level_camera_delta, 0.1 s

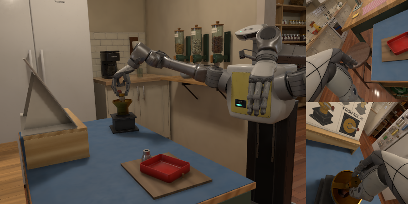R -167 198 1335, 0 100 0, -99 0 15, 26, tips 15 29 135, 26 71 136, 7 71 136, -11 43 71. L 320 179 811, 0 100 0, 49 0 87, 104, tips 9 10 133, 25 -112 135, 6 -113 135, -11 -113 131. Base. Camera 390, -1 18 98, 100 4 0

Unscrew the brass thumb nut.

R500501500500500500484t501513495i498493497m500493497r500500498 L500500500 B500500500
